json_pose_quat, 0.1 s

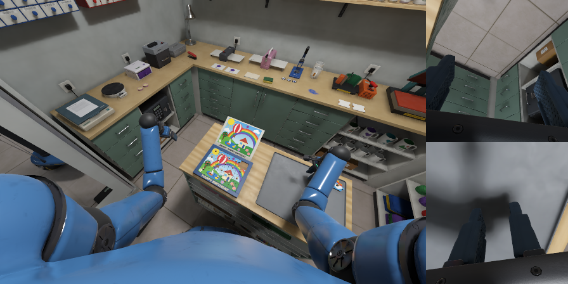R 481 -511 65, -1 1 -100, 99 -12 -1, 30. L 590 324 168, 35 -1 -94, 3 100 0, 94. Base. Camera 104 7 822, 59 6 -81, 9 -100 0
{"right": {"position": [0.481, -0.511, 0.065], "rotation": [0.005, -0.749, -0.663, -0.001], "gripper": 0.030}, "left": {"position": [0.590, 0.324, 0.168], "rotation": [0.176, 0.014, 0.984, -0.001], "gripper": 0.094}, "base": [0.000, 0.000, 0.000]}

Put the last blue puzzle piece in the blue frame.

{"right": {"position": [0.470, -0.576, 0.064], "rotation": [0.001, -0.763, -0.646, 0.002]}}
